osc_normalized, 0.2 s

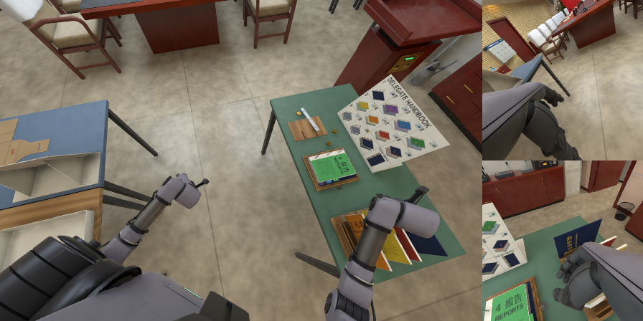R 553 -418 230, 55 30 -78, -1 -93 -37, 17, tips 15 31 124, 22 63 125, 5 63 125, -12 63 121, -32 64 110. L 290 339 76, 6 -2 -100, -31 -95 0, 96, tips 15 12 123, 26 -105 124, 5 -106 125, -16 -106 122, -40 -102 103. Base. Camera 212 25 878, 35 17 -92, 43 -90 0

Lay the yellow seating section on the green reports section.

[-0.142, -0.188, -0.012, -0.230, -0.040, 0.266, 0.65, 0.000, 0.000, 0.000, 0.000, 0.000, 0.000, 0.000, 0.000, 0.000, 0.000, 0.000, 0.000, 0.000, 0.000, 0.000, 0.000, 0.000, 0.000, 0.000, 0.000, 0.000, -1.00, 0.000, 0.000, 0.000, 0.000, 0.000, 0.000, 0.000, 0.000, 0.000, 0.000, 0.000, 0.000, 0.000, 0.000, 0.000, 0.000, 0.000, 0.000]
